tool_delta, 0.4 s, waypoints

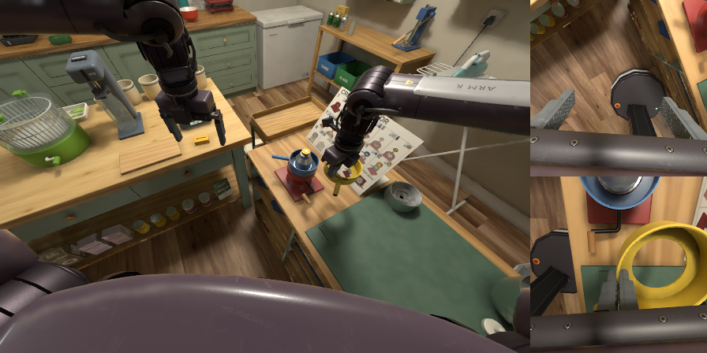R 222 467 353, 0 100 -1, 84 1 54, 2. L -172 319 356, 0 100 0, 99 0 -12, 110. Base. Camera 692, 0 81 59, 100 0 0

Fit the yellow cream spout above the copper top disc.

R631456470499500482498 L500498500500500500500 B500500500
